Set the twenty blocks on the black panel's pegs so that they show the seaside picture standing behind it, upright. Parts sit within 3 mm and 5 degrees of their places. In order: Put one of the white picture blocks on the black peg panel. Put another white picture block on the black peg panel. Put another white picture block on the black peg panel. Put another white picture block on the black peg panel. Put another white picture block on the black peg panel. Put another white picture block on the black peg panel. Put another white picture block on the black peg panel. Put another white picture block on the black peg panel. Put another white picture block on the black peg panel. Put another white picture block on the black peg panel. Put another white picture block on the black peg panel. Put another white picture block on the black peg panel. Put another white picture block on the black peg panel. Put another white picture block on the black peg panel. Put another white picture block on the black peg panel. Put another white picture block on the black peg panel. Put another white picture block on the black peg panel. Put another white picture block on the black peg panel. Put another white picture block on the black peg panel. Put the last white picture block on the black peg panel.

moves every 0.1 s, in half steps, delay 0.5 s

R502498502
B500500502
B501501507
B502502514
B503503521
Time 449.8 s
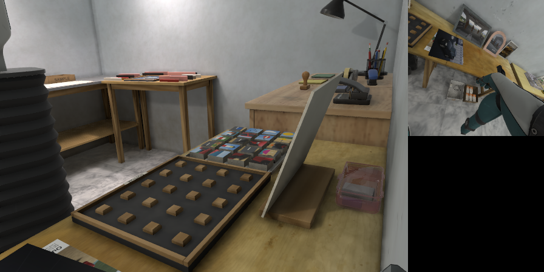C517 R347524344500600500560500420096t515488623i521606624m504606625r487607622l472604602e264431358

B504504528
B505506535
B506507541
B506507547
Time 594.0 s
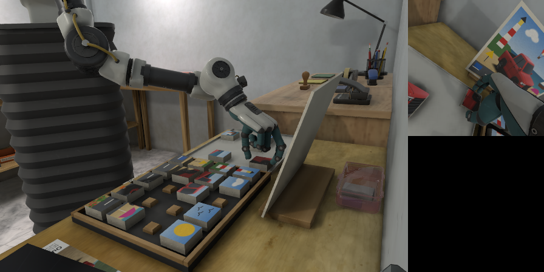C517 R530567414502600499584498446051t515514625i524579625m506580626r490540566l478539560e430499430

R498476500t501515497i499493499m500492497r500500499l500500499
R498462500500502500500t503530492i498486497m500485495r500500497l501500497
R492456497502508502500t504541486i498480495m500480493
R475460487502520502500r500500497l501501497
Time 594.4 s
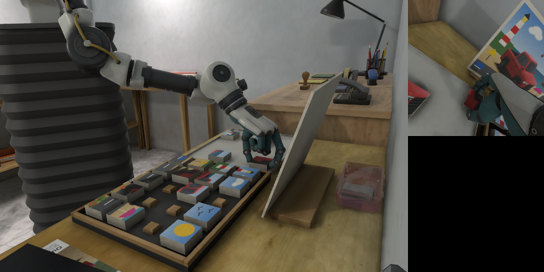C517 R531568414502600499584498446043t515518625i524576626m506575626r490540566l478539560e431499430

R454472477502536502500i498479495m499479492r500500497l501501497
R431480466500556502500
R414482456500572502500t503538487i498480495r500500497l500500498
R405488451500580500500t503536488i498482495m499481493r500500497l500500498
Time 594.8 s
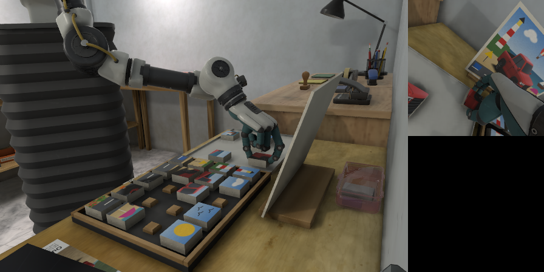C517 R530563414502600499584498446040t515519624i523574625m506574625r490540564l479539558e429499428

R405490449500582500500t502534489i498483496m499482494l500500498
R407494451500580502500t502532490i498484496m499483494r500501498l500501498
R405494449500580502500t502530491i499485497m500484495
R405496451500582502500
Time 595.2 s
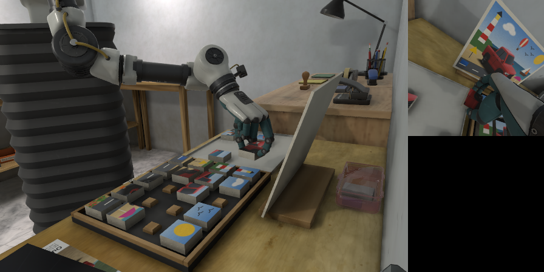C517 R518557407500600500560500420040t515519624i524574625m506574625r490540560l479540554e422499423

R407498451500580502500t503529492i499486497m500485495r499501499l500501499
R414502456500572502500
R424506461500564502500t502528492r499501499
R445506472500548502500r500502499
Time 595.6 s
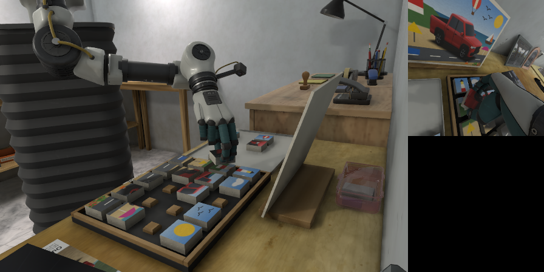C517 R502556398501600500515500401040t515519624i523574625m506574625r491540558l479540552e416498417

R464506482500532502500
R481502492500516502500t503530492m499484495
Rt503531491i498485497
hold
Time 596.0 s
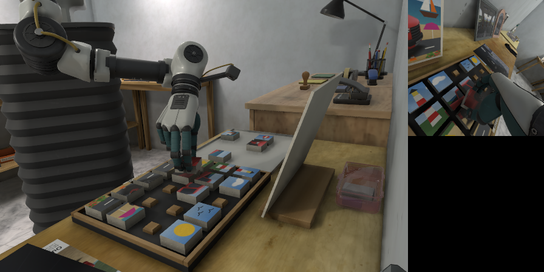C517 R482557388501600500459500409040t515519624i524574625m507574625r490541556l478542551e412493408

hold
hold
hold
R502498502
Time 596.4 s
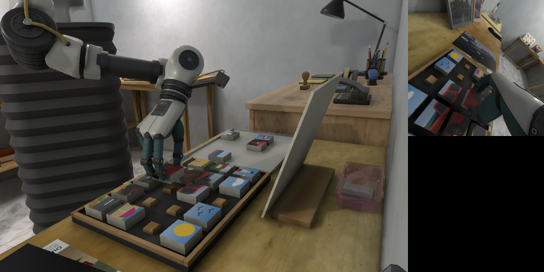C517 R477558385500600500446500416040t515519624i524574625m507574625r490543556l478542551e412491406

hold
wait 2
R502514502
R504528502
R504528502
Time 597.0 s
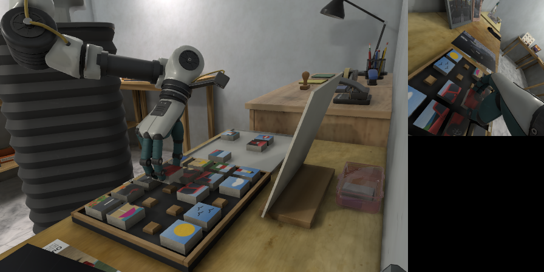C517 R477558385500600500446500416040t515519624i524574626m507574625r490543556l478542551e412492406

R502516502t502524494i499488497m499488496
R500508502500500498500t501508499i500496499m500496499
R498506502t500499500i500501500m500501500
R498500500t500497500i500503500m500503500
Rt500495500i500504500m500504500
